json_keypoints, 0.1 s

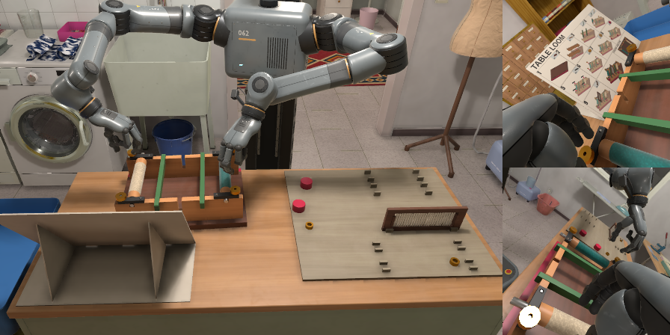R 552 -326 179, 0 5 -100, -11 99 5, 38, tips 17 20 124, 26 74 125, 6 74 125, -13 41 66. L 559 1 178, 4 -2 -100, -93 37 -4, 37, tips 17 -19 124, 26 -73 125, 6 -73 125, -13 -40 67. Base. Camera 1439 228 839, -79 -16 -60, -21 98 1
{"right": {"points": [552.2, -331.6, 298.4, 555.4, -354.1, 177.2, 549.2, -297.0, 180.0], "thumb": [16.9, 19.5, 123.6], "index": [26.0, 73.7, 124.7], "middle": [5.6, 73.5, 124.9], "ring": [-13.2, 40.6, 66.1]}, "left": {"points": [554.6, 3.3, 298.1, 532.8, 11.8, 176.9, 585.9, -9.6, 179.4], "thumb": [16.9, -19.5, 123.7], "index": [25.9, -73.2, 124.8], "middle": [5.6, -73.3, 124.5], "ring": [-13.1, -40.0, 66.5]}, "base": [0.0, 0.0, 0.000]}

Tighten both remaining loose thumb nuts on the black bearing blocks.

{"right": {"points": [535.6, -338.0, 295.2, 542.9, -359.7, 174.0, 523.9, -305.5, 176.8], "thumb": [17.0, 19.6, 123.6], "index": [25.8, 74.2, 124.1], "middle": [5.6, 73.5, 125.0], "ring": [-13.3, 40.6, 66.2]}, "left": {"points": [575.0, 7.6, 293.9, 551.9, 11.4, 172.8, 608.3, 1.6, 175.2], "thumb": [17.0, -19.4, 123.7], "index": [26.0, -73.0, 124.6], "middle": [5.6, -73.2, 124.5], "ring": [-13.2, -40.0, 66.6]}}
